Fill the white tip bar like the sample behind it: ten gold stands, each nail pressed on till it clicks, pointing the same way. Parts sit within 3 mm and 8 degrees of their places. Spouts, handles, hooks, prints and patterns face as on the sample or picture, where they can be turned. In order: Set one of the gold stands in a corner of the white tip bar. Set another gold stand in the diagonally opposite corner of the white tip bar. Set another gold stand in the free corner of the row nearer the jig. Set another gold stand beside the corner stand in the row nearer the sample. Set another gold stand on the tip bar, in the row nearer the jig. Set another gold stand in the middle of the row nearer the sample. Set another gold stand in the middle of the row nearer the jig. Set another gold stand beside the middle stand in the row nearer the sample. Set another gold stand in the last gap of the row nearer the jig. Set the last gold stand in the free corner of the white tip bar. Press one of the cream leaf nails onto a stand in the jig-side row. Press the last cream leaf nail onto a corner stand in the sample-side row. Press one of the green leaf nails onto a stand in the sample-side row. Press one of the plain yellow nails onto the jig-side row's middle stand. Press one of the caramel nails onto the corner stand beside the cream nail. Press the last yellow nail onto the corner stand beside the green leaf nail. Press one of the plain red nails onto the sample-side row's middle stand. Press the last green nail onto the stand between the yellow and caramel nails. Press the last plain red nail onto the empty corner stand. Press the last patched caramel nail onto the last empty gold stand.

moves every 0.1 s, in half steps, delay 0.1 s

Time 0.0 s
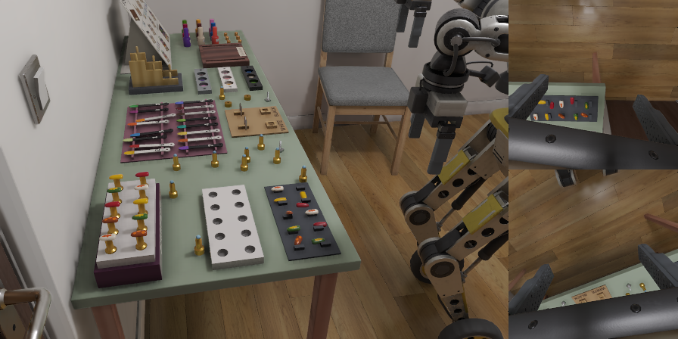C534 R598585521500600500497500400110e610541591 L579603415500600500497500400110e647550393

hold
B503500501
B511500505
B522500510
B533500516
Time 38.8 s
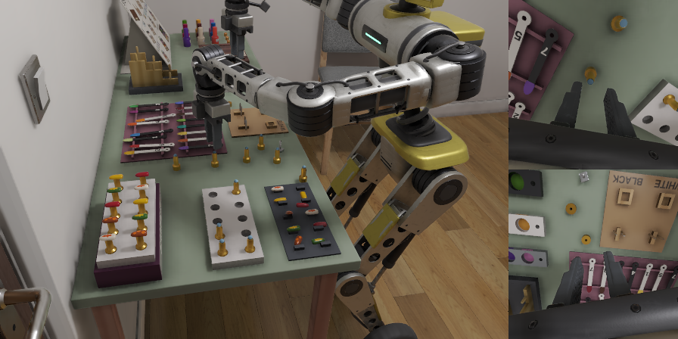C534 R489614568499600500549500413027e536572621 L477641483501600499549499413030e528590433

L500518500
hold
hold
hold
L500518500
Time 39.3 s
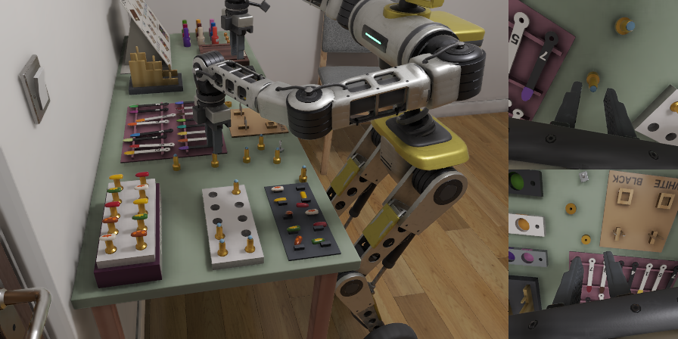C534 R489614568499600500549500413027e536572621 L477644483501600500549499413030e528591433

L500536500
L500542498
L498534498
L500520500
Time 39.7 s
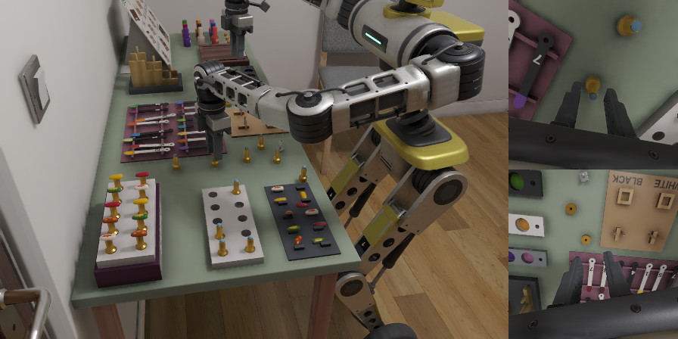C534 R489614568499600500549500413027e536572621 L477650483501600500549499413030e529595433

hold
L500500500
L498500500500500500470
hold
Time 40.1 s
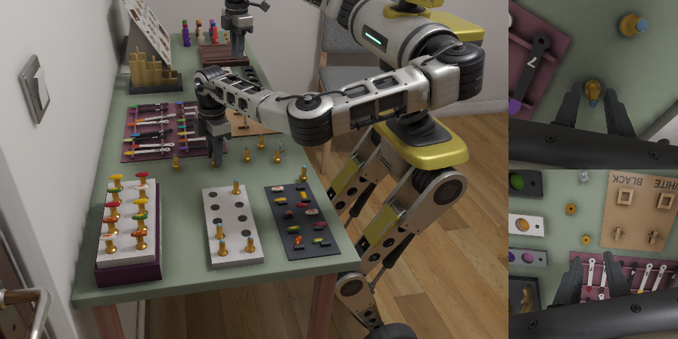C534 R489614568499600500549500413027e536572621 L477652483501600500549499413029e529595434

L500500500
hold
L500496498
L500474498
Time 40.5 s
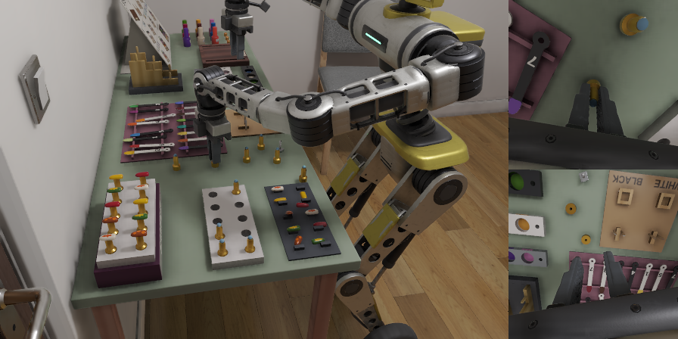C534 R489614568499600500549500413027e536572621 L477652483501600500549499413011e529595434

L501450492
L508432475e501464466
L515428454
L522448428500500500500
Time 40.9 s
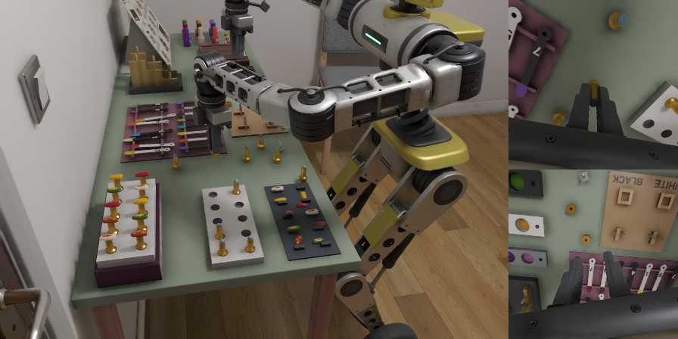C534 R489614568500600500549500413027e536572621 L478639477500600500549500413011e529589427

L527474411
L530492401
L530498401
L530500401e547494424
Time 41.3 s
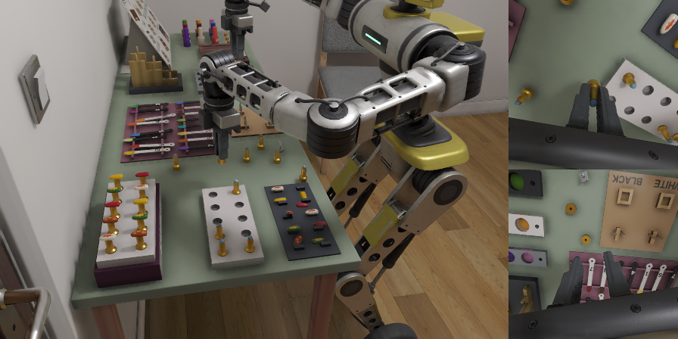C534 R489614568499600500549500413027e536572621 L484635460500600500549500413011e535589413

L530500401
L530500401
L530500401
L530502401
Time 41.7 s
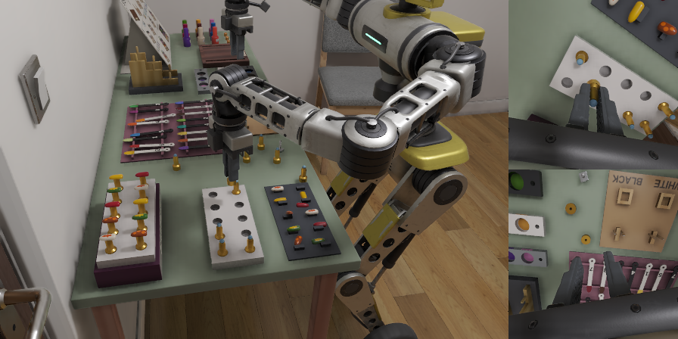C534 R489614568499600500549500413027e536572621 L490635438500600500549500413011e546588397

L528506403
L527524413
L522542428
L512546455
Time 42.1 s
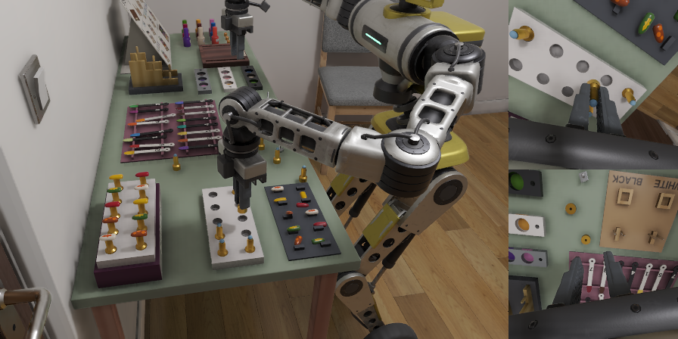C534 R489614568499600500549500413027e536572621 L497640417500600500549500413011e561589385

L505540480
L501524496
L500508500
hold
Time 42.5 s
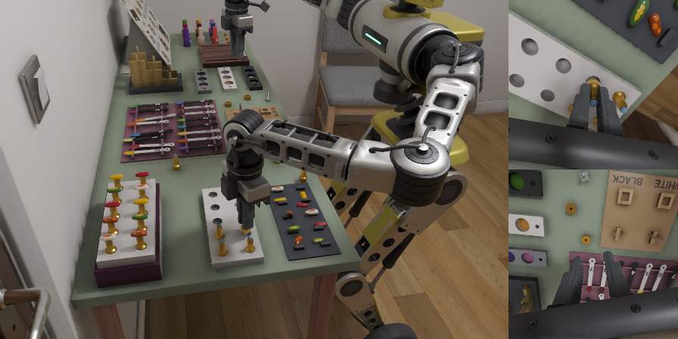C534 R489614568499600500549500413027e536572621 L498646414500600500549500413011e563591385

hold
L500508502
L502518502
L502522502
L500520500e500500500
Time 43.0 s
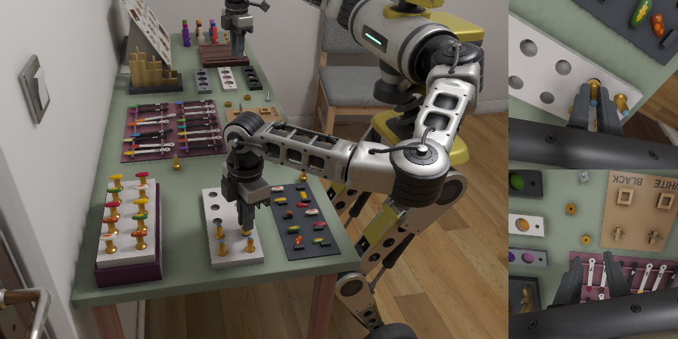C534 R489614568499600500549500413027e536572621 L498648415500600500549500413011e563592385

hold
L500502500
hold
hold
L500500500500500500517
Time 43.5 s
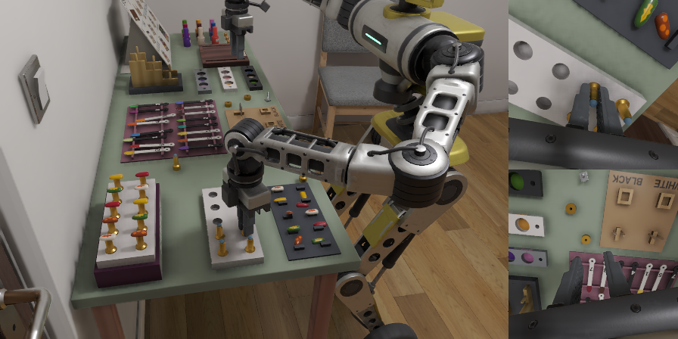C534 R489614568499600500549500413027e536572621 L498650415500600500549500413011e563592385

hold
hold
hold
L500488500
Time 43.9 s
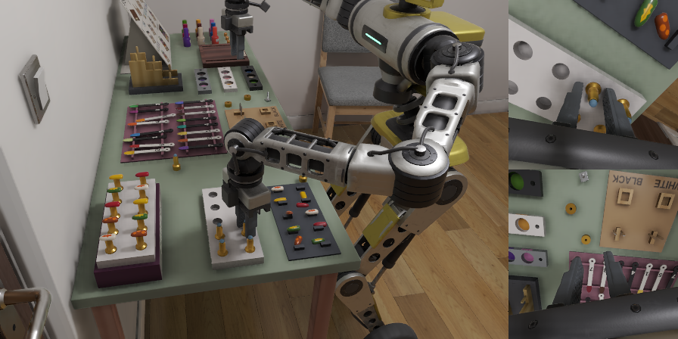C534 R489614568499600500549500413027e536572621 L498650415500600500549500413028e563592385

L500466500
L505452507
L513452522
L528464542500500498503
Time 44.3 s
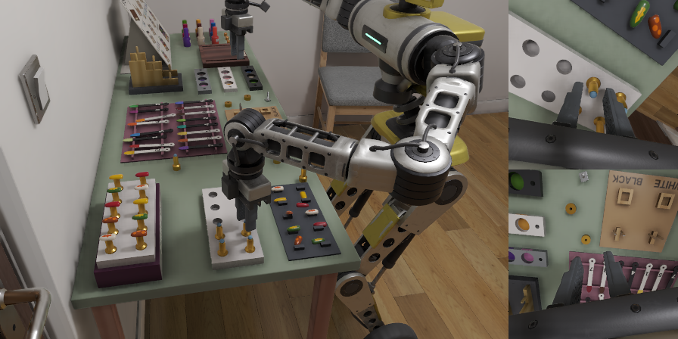C534 R489614568499600500549500413027e536572621 L498644415500600500549500413028e563590384

L545484567
L557496583500500500500
L560500587
L560500587
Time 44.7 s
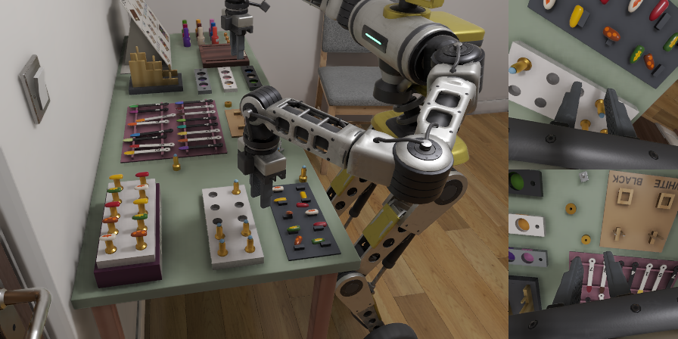C534 R489614568500600500549500413027e536572621 L507639428500600499549499413031e563590384

L560502589e478506515
L558502587
L558500587
L559500585
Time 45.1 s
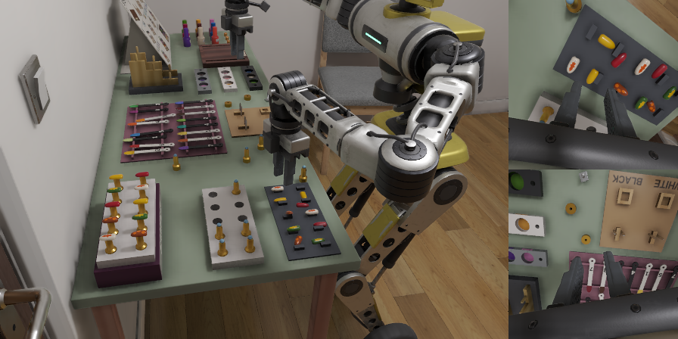C534 R489614568499600500549500413027e536572621 L521640450500600499549499413031e556593389

L557500585
L545508567
L527522538
L512522516
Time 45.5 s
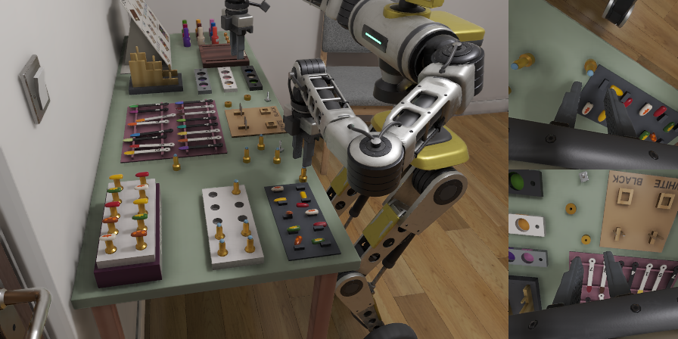C534 R489614568499600500549500413027e536572621 L531640465500600499549499413031e550596396

hold
L500502502
hold
hold
L500520498
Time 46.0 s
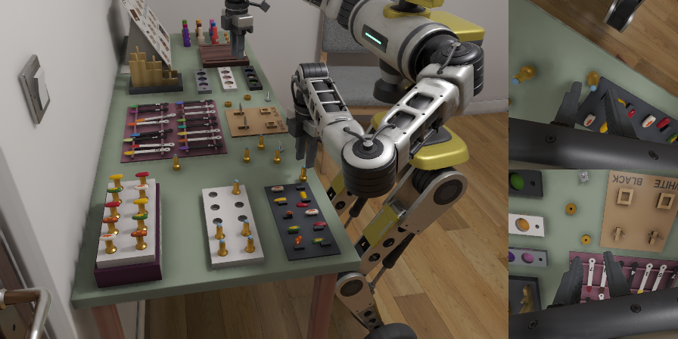C534 R489614568499600500549500413027e536572621 L533643467500600500549499413031e549598398

L500540498
L500544498
L498536500
L498522500
